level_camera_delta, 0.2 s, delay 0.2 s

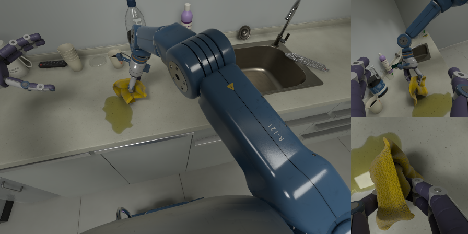R -180 508 526, -34 94 7, 16 -1 99, 11, tips 0 -35 145, 12 -6 144, -12 -6 143. L -367 290 381, 92 6 38, 32 43 -84, 126, tips 0 75 145, 12 -74 147, -12 -74 147. Camera 1435, 0 82 57, 100 0 0

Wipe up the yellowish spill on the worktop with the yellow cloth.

R486502461499450507489t500527491i500483489m500483489 L500500500
